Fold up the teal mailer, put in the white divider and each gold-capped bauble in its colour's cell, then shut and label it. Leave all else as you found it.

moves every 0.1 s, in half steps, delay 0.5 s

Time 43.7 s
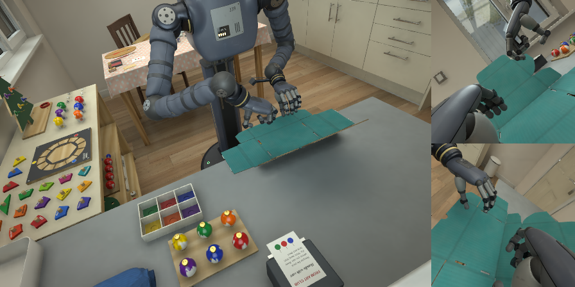C540 R521630421501600501598499522032t515514609i515580610m506543575r490540566l479539560e429610438 L544646457508580441490560580050t516488625i521423625m504423626r487422622l472420609e574622577

hold
hold
hold
hold
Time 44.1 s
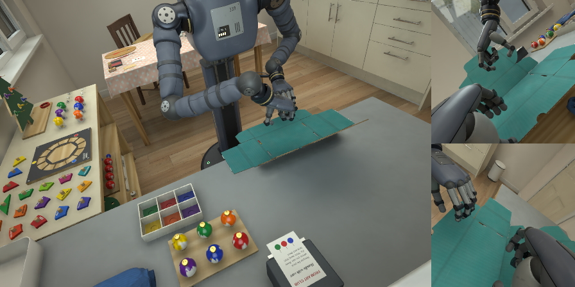C540 R535636426501600501596499526032t515514609i515580610m506543575r490540566l479539560e441612439 L542653468503587451495549587046t515484625i521423625m504423626r487422622l472420609e580616582

hold
R496498502
hold
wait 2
Rt500499501i500502500
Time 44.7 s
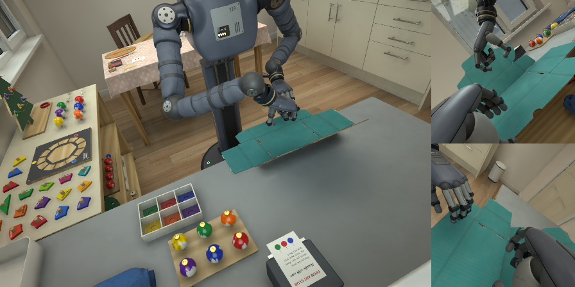C540 R536636426501600501596499526032t515514609i515580610m506543575r490540566l479539560e441612439 L542653468503587451495549587046t515484625i521423625m504423626r487422622l472420609e580616583

Rt501491507i500512503m499503510r500500504l500499501
Rt501477510i502530503m498522531r499507526l501498511
Rt501463504i504541498m498561538r495541547l497516537
Rt499461491i506534493m499574522r495578535l492557541
Rt498474488i504519493m500562499r497576510l489584510
Rt499487491m500529492r503548490l492565486
